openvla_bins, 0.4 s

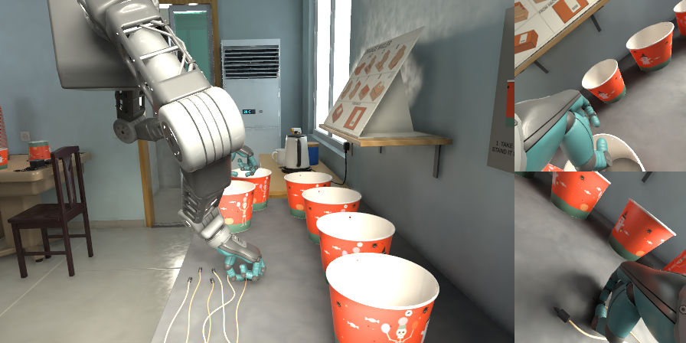R -27 280 868, 3 98 22, 100 -5 5, 0, tips 18 36 105, 19 58 106, 7 43 69, -10 40 61. L -51 20 1138, 2 98 22, -100 2 3, 12, tips 17 -28 106, 18 -65 108, 6 -44 74, -10 -41 66. Base. Camera 453, -2 -98 -21

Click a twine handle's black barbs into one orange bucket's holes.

128 128 128 128 128 128 0 130 143 119 130 115 120 128 128 125 128 129 126 128 128 128 128 128 128 31 128 128 128 128 128 128 128 128 128 128 128 128 128 128 128
